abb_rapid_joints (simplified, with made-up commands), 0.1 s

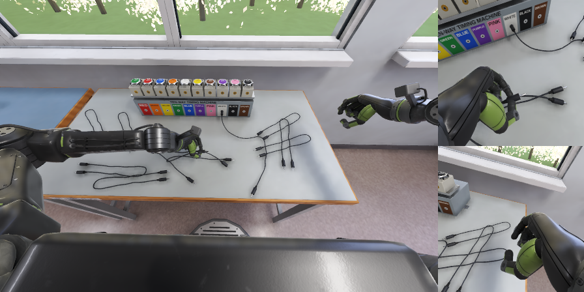R joints 98 93 -98 107 92 -42 30, 468 -409 192, 14 40 -90, 98 -17 8, 13, tips 18 27 106, 17 66 108, 6 44 74, -10 40 66, -22 39 59. L joints 74 50 -97 126 40 -58 100, 404 80 55, -14 -40 -90, -99 -1 15, 1, tips 17 -34 106, 18 -56 110, 6 -45 62, -10 -43 56, -22 -42 51. Torso joints 451. Base. Head 1 56. Camera 93 0 559, 56 1 -83, 2 -100 0
T_ROB_R: MoveAbsJ [97.8,92.6,-98.4,107.2,92.4,-41.9,30.5], v10, fine, tool0;
T_ROB_R: g_MoveTo 12.5;
T_ROB_R: Set_thumb [17.5,27.5,106.3];
T_ROB_R: Set_index [17.4,66.4,107.6];
T_ROB_R: Set_middle [6.4,43.6,74.3];
T_ROB_R: Set_ring [-9.6,40.0,65.8];
T_ROB_R: Set_little [-21.5,39.4,59.1];
T_ROB_L: MoveAbsJ [73.8,50.2,-97.2,126.4,40.5,-57.8,99.8], v10, fine, tool0;
T_ROB_L: g_MoveTo 1.3;
T_ROB_L: Set_thumb [17.5,-34.3,106.1];
T_ROB_L: Set_index [18.4,-56.0,109.6];
T_ROB_L: Set_middle [6.2,-45.1,62.3];
T_ROB_L: Set_ring [-10.0,-42.6,55.6];
T_ROB_L: Set_little [-21.9,-42.5,50.6];
Set_torso [451.2];
Set_base [0.0,0.0,0.0];
Set_head [1.2,55.6];

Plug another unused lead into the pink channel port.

T_ROB_R: g_MoveTo 12.6;
T_ROB_R: Set_thumb [17.6,27.3,106.3];
T_ROB_R: Set_index [17.3,67.0,107.3];
T_ROB_R: Set_middle [6.4,43.7,74.5];
T_ROB_R: Set_ring [-9.6,39.9,65.8];
T_ROB_R: Set_little [-21.3,39.4,58.5];
T_ROB_L: MoveAbsJ [73.5,46.8,-94.7,124.2,41.4,-64.7,107.6], v150, fine, tool0;
T_ROB_L: g_MoveTo 0.0;
T_ROB_L: Set_thumb [18.0,-41.7,102.5];
T_ROB_L: Set_index [20.5,-45.0,102.9];
T_ROB_L: Set_middle [6.3,-45.2,62.2];
T_ROB_L: Set_ring [-10.0,-42.5,55.8];
T_ROB_L: Set_little [-21.3,-41.7,51.2];
Set_base [0.0,-0.1,0.0];
